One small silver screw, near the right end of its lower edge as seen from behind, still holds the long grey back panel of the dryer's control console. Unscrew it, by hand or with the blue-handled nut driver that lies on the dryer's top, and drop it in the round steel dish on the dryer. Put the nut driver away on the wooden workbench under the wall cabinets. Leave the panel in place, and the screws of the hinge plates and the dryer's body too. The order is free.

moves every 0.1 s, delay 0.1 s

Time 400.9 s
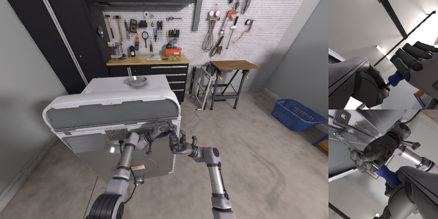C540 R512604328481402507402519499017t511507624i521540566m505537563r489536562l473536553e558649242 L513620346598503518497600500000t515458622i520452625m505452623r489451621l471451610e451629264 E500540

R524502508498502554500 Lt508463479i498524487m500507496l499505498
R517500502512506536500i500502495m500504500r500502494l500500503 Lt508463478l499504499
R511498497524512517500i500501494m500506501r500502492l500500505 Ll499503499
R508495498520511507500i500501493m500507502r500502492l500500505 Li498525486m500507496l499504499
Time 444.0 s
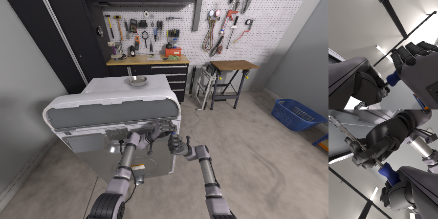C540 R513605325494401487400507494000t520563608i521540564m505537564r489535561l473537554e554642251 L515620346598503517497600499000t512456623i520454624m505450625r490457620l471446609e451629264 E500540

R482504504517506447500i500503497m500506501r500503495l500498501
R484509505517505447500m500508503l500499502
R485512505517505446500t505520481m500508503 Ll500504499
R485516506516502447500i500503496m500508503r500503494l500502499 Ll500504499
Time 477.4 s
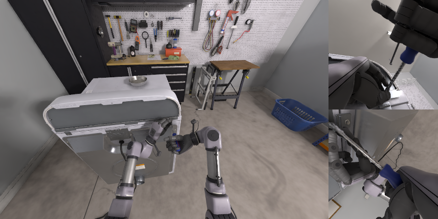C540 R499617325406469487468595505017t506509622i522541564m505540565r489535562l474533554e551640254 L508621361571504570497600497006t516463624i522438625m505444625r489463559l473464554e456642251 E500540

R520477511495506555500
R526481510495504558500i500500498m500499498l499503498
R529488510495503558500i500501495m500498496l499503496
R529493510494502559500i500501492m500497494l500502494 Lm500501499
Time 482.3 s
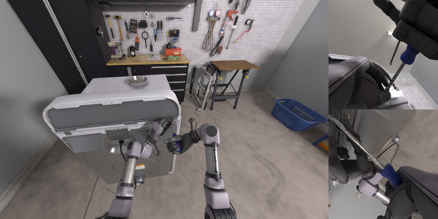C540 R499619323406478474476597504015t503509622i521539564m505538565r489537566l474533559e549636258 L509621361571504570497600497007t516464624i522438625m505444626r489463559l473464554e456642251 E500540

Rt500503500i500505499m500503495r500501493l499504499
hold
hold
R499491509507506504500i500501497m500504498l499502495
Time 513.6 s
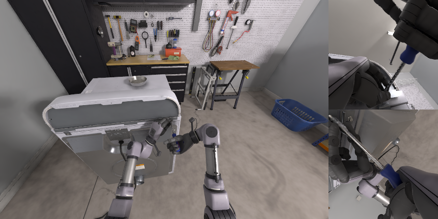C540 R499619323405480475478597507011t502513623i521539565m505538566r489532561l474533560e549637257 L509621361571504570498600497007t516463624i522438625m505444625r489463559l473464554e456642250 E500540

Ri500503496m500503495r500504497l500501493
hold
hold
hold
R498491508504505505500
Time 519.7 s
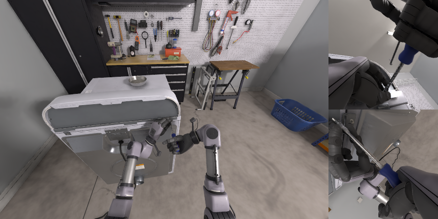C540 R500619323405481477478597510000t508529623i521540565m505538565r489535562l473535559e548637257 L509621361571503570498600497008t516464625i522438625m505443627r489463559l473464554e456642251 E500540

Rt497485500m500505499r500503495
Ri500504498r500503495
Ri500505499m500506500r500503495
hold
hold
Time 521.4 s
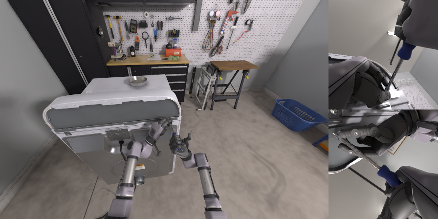C540 R521605329528405512404472497016t504509623i522541566m505538564r489537563l473537557e550648243 L509621361571504570497600497006t516462624i522438625m505444624r489463559l473464554e456642250 E500540

R505493500518512507500m500503495r500502492l500502494 Lm500499501
R505491503514510504500 Lm500498502
R505491505511509502500 Lm500497503
R504490505510509502500i500503501m500504502r500502494l500500497
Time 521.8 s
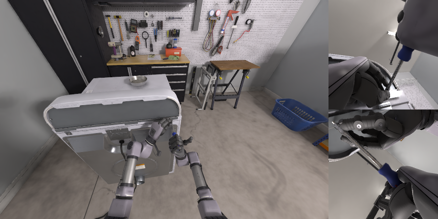C540 R523607327542409499409458497015t504509623i521540563m505538563r489536563l473537556e547642251 L508621361571504570497600497005t515461624i522438625m505444626r489463559l473464554e456642251 E500540

Ri500505501m500507503r500502493l500499496 Lm500501500
Ri501506501m500508503r500502492l500500494 Lm500502498
Rm500507502r500502492l500501493 Lm500503496
Rt503515500i500504497m500506499r500502492l500501493 Lm500504496
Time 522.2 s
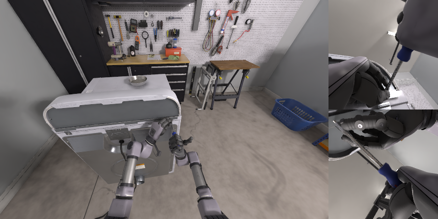C540 R523607327542409499409458498017t504509623i522542566m505540567r489535561l473536556e547642251 L508621361571504570497600497005t515461624i522438625m505443627r489463559l473464554e456642251 E500540

R503489506t506531500i500502495m500503496l500502493 Lm500505495
Rt508536496i500501493m500501493 Lm500506497
Rt509538490i500501492m500501491r500503494l499502495 Lm500506499
Rt510537482i500501492m500501491r500503496l499502497 Lm500506501
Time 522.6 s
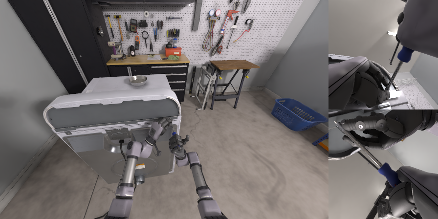C540 R523607327542409499409458499000t510536623i522541565m505539567r489534559l473536553e547642251 L508621361571504570497600497005t515461624i522438625m505444623r489463559l473464554e456642251 E500540

Rt509531480i500501492m500501491r500504497l499503498
Rt508525480r500505499l499503499
Rt507523480i500502493l499503500
Rt507522480m500502492r500505499
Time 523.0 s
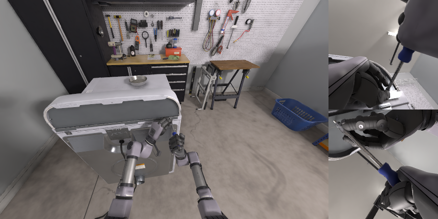C540 R523607327542409498409458498000t517560613i522540564m505538565r489535561l473537554e547642251 L508621360571504570498600497005t515462624i522438625m505446626r489463559l473464554e456642251 E500540

Rt506521481i500502494
hold
hold
R494488505512508481500
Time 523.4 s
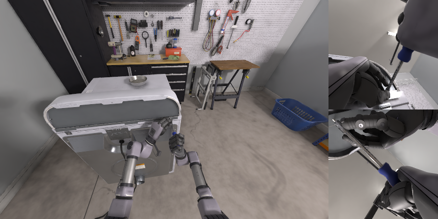C540 R523607327543410498410457498000t518563609i522541564m505538565r489536562l473537556e547642252 L508621360571503570498600498005t515462624i522438625m505446626r489463559l473464554e456642251 E500540

R485486504516507461500
R481489503517506451500 Lm500498499
R479493504517505450500 Lm500496499
R479498504517504450500 Lm500495499
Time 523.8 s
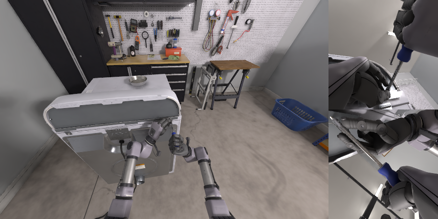C540 R515605325501401490400500496000t518563608i522540564m505538564r489536563l473538555e555643250 L508621361571504570498600497004t516462624i522438625m505446625r489463559l473464554e456642251 E500540

R479503505517503448500 Lm500496500
R481507505517502447500 Lm500499501
R482510506517501448500 Lm500503502
R485513507516499449500 Lm500508501
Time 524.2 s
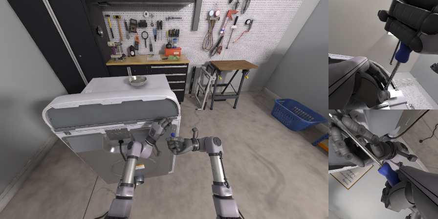C540 R504609323436426479424565499000t518563608i521540563m505538563r489537563l473538555e559642252 L509621361571504570498600497007t516462624i522438625m505440625r489463559l473464554e456642251 E500540

R488514508514498451500 Lm500509500
R492507508511497468500 Lm500510498
Lm500509496
R498495508507495497500 Lm500507495
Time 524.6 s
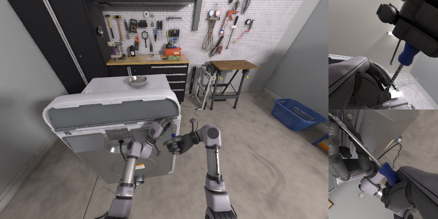C540 R499618323406478476476597507000t518563608i521540563m505538563r489537564l473538555e549637257 L508621361571503570498600498007t516465625i522438625m505446627r489463559l473464554e456642251 E500540

R498495508 Lm500502496
Lm500500497
hold
Lm500500501
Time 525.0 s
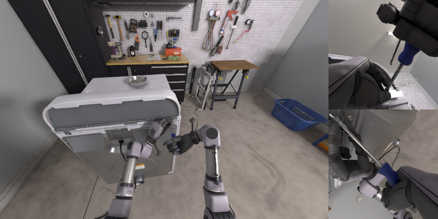C540 R499619323405480476478597509000t518563608i521540563m505538563r489537563l473538555e548637257 L508621361571503570498600497008t516464625i522438625m505444625r489463559l473464554e456642251 E500540

R498494509504500500500
R499493511503507501500 Lm500502502
R500493512503511502500 Lm500503501
R504494514504514503500 Lm500503500
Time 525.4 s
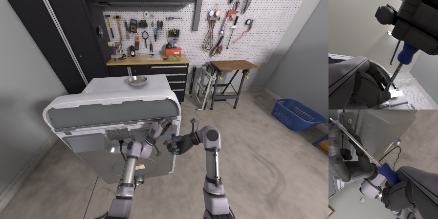C540 R499618324404479483477597509000t518563608i522540564m505538563r489536563l473538554e548639255 L508621361571504570497600497007t516463624i522438625m505444626r489463559l473464554e456642251 E500540

R507494514505516503500 Lm500503498
R508493515505516502500t506520481i500502499m500503501r500501496l500498501
R508494513505511501500i500502498m500505502r500502494l501497502
Ri500503496m500506502r500503494l501497502
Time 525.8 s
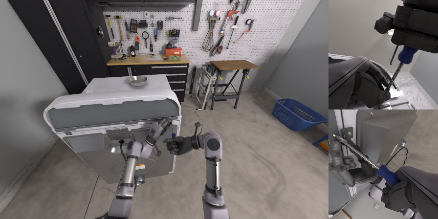C540 R499617327404473503474596514000t519564607i522541565m505538563r489536561l473537554e546644249 L508621361571504570497600497006t516462624i522438625m505445626r489463559l473464554e456642251 E500540

Ri500502494m500507501r500503495l500498502
Ri500501493m500506501r500504497l500501500
Rt499501502m500506500r500505498l499504498
Rt491474514i500501493r500505500
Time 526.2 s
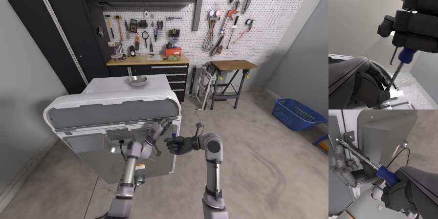C540 R500616327404472505474595516000t519565606i522541565m505539565r489535558l474534556e546645248 L508621361571504570497600497005t516462624i522438625m505444626r489463559l473464554e456642251 E500540

Rt491470513m500505499r499506501l499504498
Rt490467511
Rt492469505i500501491m500504496l499503497
Rt494474502m500503496r500504498
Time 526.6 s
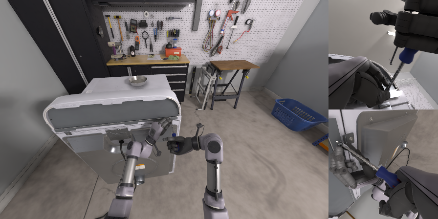C540 R500617327404473507474595516000t509535621i521540566m505539566r489536562l473536555e547645248 L508621361571504570497600497005t516462624i522438625m505444626r489463559l473464554e456642251 E500540

Rm500503495r500503496l499503497
Ri500501491r500503494l499503497
Rr500502494
hold
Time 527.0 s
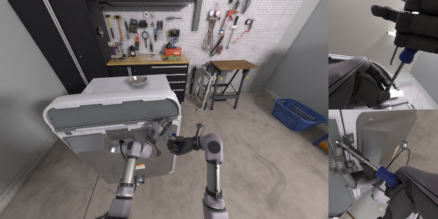C540 R500617327404473507474595516014t503510623i521539566m505538564r489536560l473536553e546645247 L508621361571504570497600497005t516462624i522438625m505444626r489463559l473464554e456642251 E500540

hold
R502495507503496502500
R501494505501492505500
R502495506502494504500
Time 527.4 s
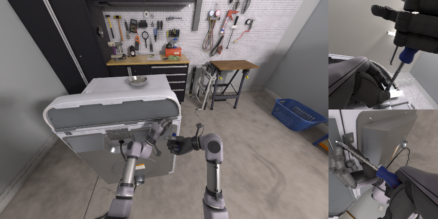C540 R500617327404471505472595514014t503509623i521539565m505538564r489535559l473536553e547645248 L508621361571504570497600497005t515462624i522438625m505444626r489463559l473464554e456642251 E500540

R501496507503497501500
Lm500500499
Lm500500498
R501495507503498503500 Lm500500497
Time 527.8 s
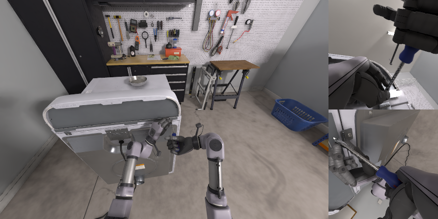C540 R500616327405468502468594512014t503509623i521538564m505537563r489535559l473536553e549644249 L508621361571504570497600497005t515462624i522438625m505444626r489463559l473464554e456642251 E500540

R504489507501498521500 Lm500502497
R508483508499498536500 Lm500503499
R509486508499498529500 Lm500504500
hold
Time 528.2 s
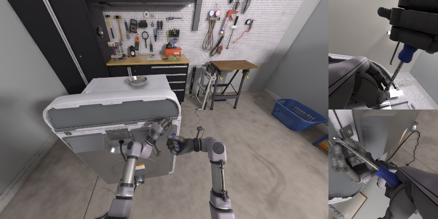C540 R502612327417444503444582509014t503509623i521538563m505537563r489535559l473536553e555647245 L508621361571504570497600497006t515462624i522438625m505443624r489463559l473464554e456642251 E500540

R501495507504499503500
R501496507
hold
hold
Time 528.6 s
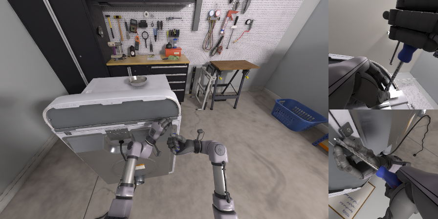C540 R503611327424435505436576507014t503509623i521538564m505538564r489535559l473536554e557648244 L508621361571504570497600497006t515462624i522438625m505443625r489463559l473464554e456642251 E500540

R509490507501497524500
R517485508498496544500
R516488508499498536500
hold
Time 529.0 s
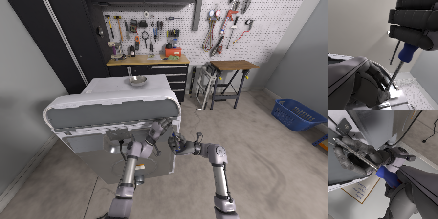C540 R507607327446416507416554502015t503509623i521539564m505539565r489535560l473536554e559649242 L509621361571504570497600497006t515463624i522438625m505444625r489463559l473464554e456642250 E500540

R502497507504500505500
hold
hold
R509496507501500525500
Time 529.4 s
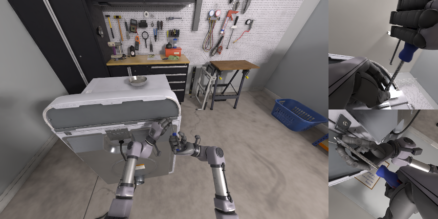C540 R509606328457410508410543500015t503509623i521539565m505539565r489535560l473536554e560649241 L509621361571504570497600497006t515462624i522438625m505444625r489463559l473464554e456642251 E500540

R518495509498501545500
R516497509498502536500i500504499m500502499r500503497l500499500
R507498508501502517500i501505500m500503498r500504497
R503498507m500504497l500500499 Lm500500501
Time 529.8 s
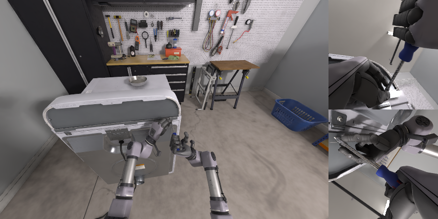C540 R516605329495401514400505500016t503509623i521539566m505539566r489536561l473536555e556650240 L508621361571504570497600497005t515462624i522438625m505444625r489463559l473464554e456642251 E500540

Rm500503495r500503494l500502497
R501498506503500506500i500502494m500502493r500502492l499503496
R509500507501500525500i500501492m500501492r500501491
R516502508498501543500 Lm500501499
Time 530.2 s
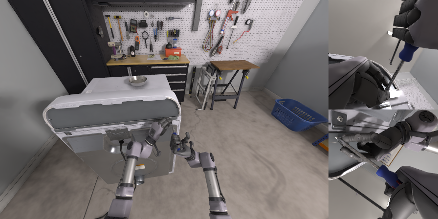C540 R517605329501401514400499500017t503509623i522541568m505540566r489537563l473535555e555650240 L508621361571504570497600497005t515462624i522438625m505444626r489463559l473464554e456642250 E500540

R513503508498502535500
Ri500502496m500501498r500502496l500501501
Ri500502495m500502497r500503495l500502501
Ri500502494m500503496l499503501
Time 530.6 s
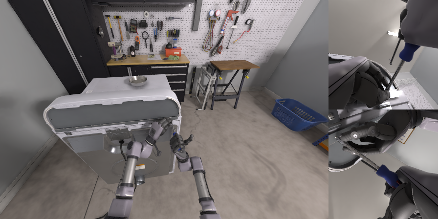C540 R523607330539410519408460500016t503509623i521541567m505540566r489536562l473535554e548649241 L508621361571504570497600497006t516462624i522438625m505444625r489463559l473464554e456642251 E500540

R498497506503502499500i500501492m500503494r500502493l499504500 Lm500502499
R491495505505502483500i500500491m500502493r500501491
R485493505508502465500m500502492r500501490l499504499 Lm500503499
R483494505509503458500
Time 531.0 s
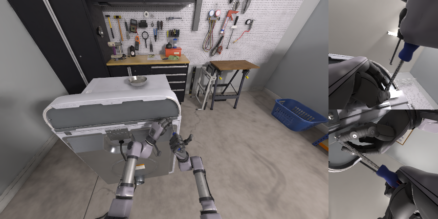C540 R522606329531407518405468499016t503509623i521540566m505540566r489536561l473536555e549649241 L509621361571504570497600497006t516462624i522438625m505444625r489463559l473464554e456642251 E500540

R485496505508503463500
R491498505506502478500 Lm500500501
R497498506504502490500
hold
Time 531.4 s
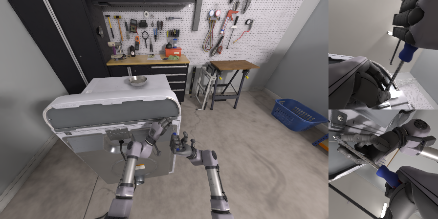C540 R514605328485402511401515498014t503509623i521538564m505538563r489534559l473537556e557650241 L508621361571504570497600497006t516463624i522438625m505444625r489463559l473464554e456642251 E500540

hold
R492501505507502480500 Lm500500499
R484503504509501461500 Lm500500498
R485505504510501456500
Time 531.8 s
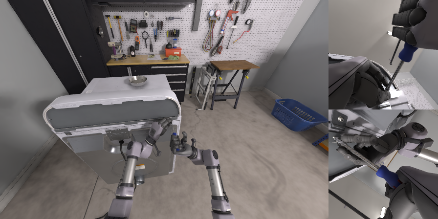C540 R512605328475404510403525499014t503509623i521537563m505537563r489534558l473537556e558650241 L508621361571504570497600497006t516463624i522438625m505444626r489463559l473464554e456642251 E500540

R489506505509502461500
R493503506507503474500
Lm500501502
Ri501507503m500507504r499507504l500500498 Lm500503502
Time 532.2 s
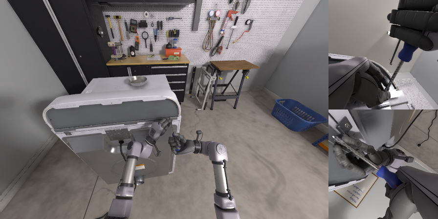C540 R505609327432427503427568502013t503509623i521537561m505536561r489533556l473536555e559648244 L508621361571504570497600497006t516463624i522438625m505444624r489463559l473464554e456642250 E500540

Rl500500497 Lm500504502
Ri501507503m500508504r499507503l500501495
R499500506504500495500i501507501m500508503r499507503l499502495 Lm500504498
R495505506506500482500i501505499l499503497 Lm500502497
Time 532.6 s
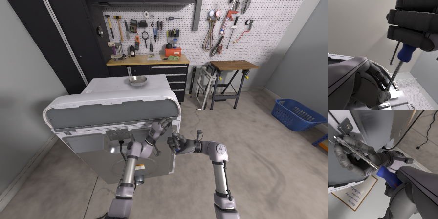C540 R505609327431428503428569503016t503509623i521541567m505538565r489536560l473535554e559648244 L508621361571504570497600497006t516463624i522438625m505445628r489463559l473464554e456642250 E500540

R491509505507500467500i500503496r499506500
R491512506507501461500i500499492m500497493r500501495l500501503
R493511506507500464500i500500492m500497493r500501491l500501506
R497507506506500476500i500500492m500499492r500501491l500501507 Lm500500499
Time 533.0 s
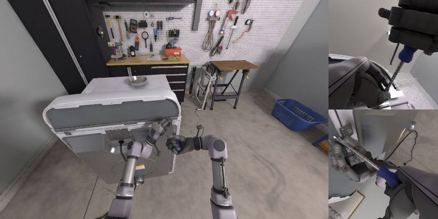C540 R501614327410457500457590507018t503509623i521541567m505542568r489538563l473535552e553645248 L509621361571504570497600497007t516463624i522438625m505444626r489463559l473464554e456642250 E500540

Ri500501492m500501490r500502491l499504504
Ri500503495m500502492r500503494l499504500
Ri500504498m500503495r500504497l499503496 Lm500501499
Rt500498500i500497504m500496504r500497505l500501493
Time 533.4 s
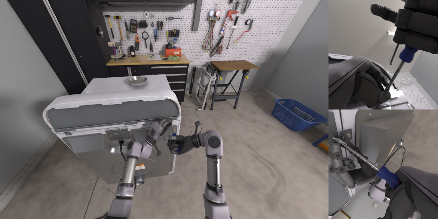C540 R500617327403475500475596510013t503509623i521537562m505537563r489533557l473537559e548642251 L509621361571504570497600497007t516463624i522438625m505444625r489463559l473464554e456642250 E500540

Rt500499500m500498508r500498507l500501493 Lm500502500
Ri500497503m500500510r500499508l500501493 Lm500503501
Rt500501500i500497503m500500509r500498507l500501492
Ri500497503m500497505r500497503
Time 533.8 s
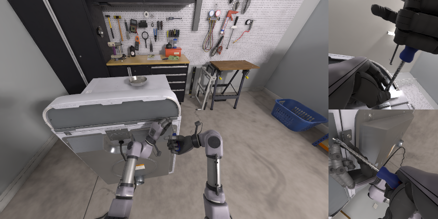C540 R500617327403476500476597510011t503508623i521534567m505534570r489531564l474535556e548642251 L508621361571504570497600497007t516463624i522438625m505444626r489463559l473464554e456642250 E500540

Ri500497503m500496502r500497500l499502495
Ri500497503r500499498l499504498 Lm500502498
hold
hold
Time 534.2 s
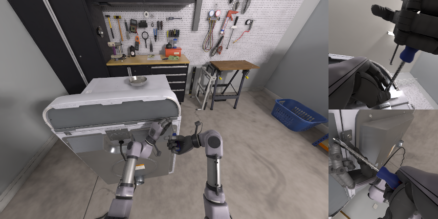C540 R500617327403476500476597510007t503509623i520530571m505531575r490528567l474533554e548642251 L508621361571504570497600497006t516463624i522438625m505445626r489463559l473464554e456642250 E500540

hold
R501494505502498505500i500498505l499504500
R502491505501498513500i500499506l499505501
R506486506499498530500i500499506l499505501 Lm500499500
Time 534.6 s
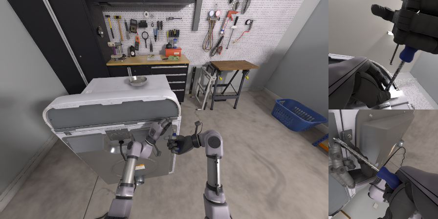C540 R500616327404473500473596510006t503509623i520529574m505531575r490528566l474534556e548643250 L508621361571504570497600497006t516463624i522438625m505444625r489463559l473464554e456642250 E500540

R510481506498497546500
R517481506496498555500i500499499l499503496
R520483507496499554500i500499494l500501493 Lm500501500
R515489507498500535500 Lm500503500
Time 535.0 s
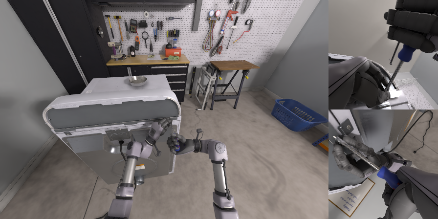C540 R505609327434425503425567503006t503509623i520528580m505531575r490528566l473536559e558648244 L508621361571504570497600497007t515463624i522438625m505443625r489463559l473464554e456642250 E500540

R507495506 Lm500504500
Ri500501499l500501492
hold
R502496505504499505500i500502500l500501492 Lm500499499
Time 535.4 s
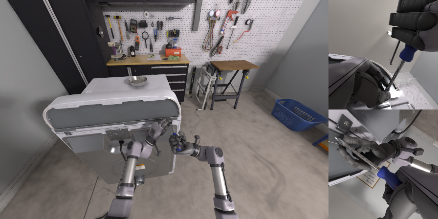C540 R510606328459409508409542501006t503509623i520528575m505531575r490528566l473535559e560649242 L508621361571504570497600497006t516463624i522438625m505445626r489463559l473464554e456642250 E500540

R509495505501499524500 Lm500498498
R518494506498499544500i500500501l500501492 Lm500497498
R523498507497500555500i500498501
R523502506498501553500l500501492 Lm500501500
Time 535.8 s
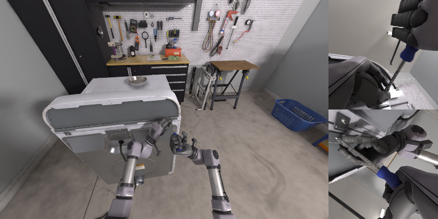C540 R514605329489401512401511500007t503509623i520530575m505531575r490528566l474535559e556650241 L509621361571504570498600497007t516463624i522438625m505443624r489463559l473464554e456642250 E500540

R516500502510504537500i500498499l500501492 Lm500502501
R508495499521509520500i500498498l500501492
R505493499521510508500i500498496l499503497 Lm500501501
R503492502517509503500i500499496l499504500
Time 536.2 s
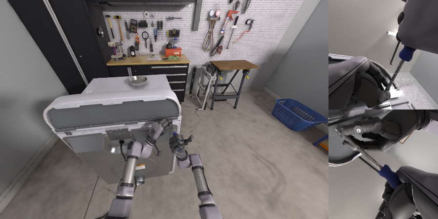C540 R523606328541409505409459500006t503509623i520528576m505531575r490528566l474531554e548645248 L508621361571504570497600497006t516462624i522438625m505444625r489463559l473464554e456642251 E500540

Rl499505501
Ri500501498l499505500 Lm500501500
R504490505509507501500 Lm500502500
R504491505i500500503l500501494 Lm500502499
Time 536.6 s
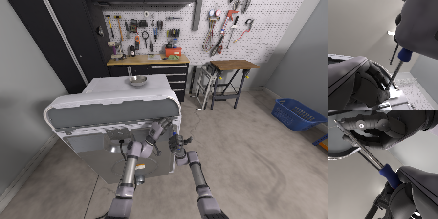C540 R523607327543410497410457498006t503509623i520528573m505531575r490528566l474533560e547641252 L508621361571504570497600497005t516462624i522438625m505444626r489463559l473464554e456642251 E500540

Ri501506500m500503496r500504497l500501492
Rt503515500i501508502l500500491 Lm500502498
Rt506531500m500503496l500500491 Lm500503498
Rt508537496m500503496r500502499
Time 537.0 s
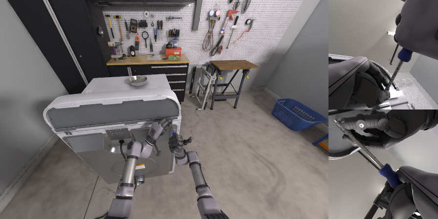C540 R523607327543410497410457499007t504512623i521534574m505533572r489532564l474533559e547641252 L508621361571504570497600497005t516462624i522438625m505444625r489463559l473464554e456642251 E500540

Rt510539488i500502501m500503496
Rt511538480m500504496r500502499
Rt511533476m500503496l500502494
Rt509528476m500503495
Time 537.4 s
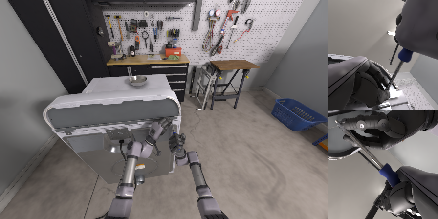C540 R523607327543410498410457499000t514555616i521539576m505537568r489532563l474532558e547642252 L508621361571504570497600497005t515462624i522438625m505444625r489463559l473464554e456642251 E500540

Rt508524477m500502494l499502495
Rm500502492
Rt507521480m500501491
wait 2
R494488504513506481500
